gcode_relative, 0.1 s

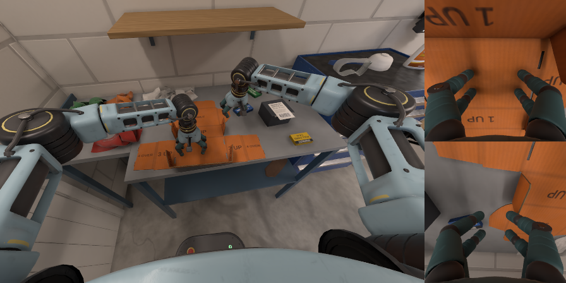R 619 -152 92, 32 1 -95, -12 99 -3, 35, tips 19 -25 131, 19 25 131, -19 25 131, -19 -25 131. L 479 40 17, 0 0 -100, 0 100 0, 71, tips 19 44 131, 19 -43 131, -19 -42 131, -19 43 131. Base. Head -6 52. Camera 125 -9 516, 61 -6 -79, -10 -99 0

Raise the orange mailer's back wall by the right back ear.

T1 G91 G1 X0.3 Y16.9 Z1.1 A0.1 B-0.2 C-0.4 S34.3
T2 G91 G1 X0.0 Y0.0 Z0.0 A0.0 B0.0 C0.0 S71.2
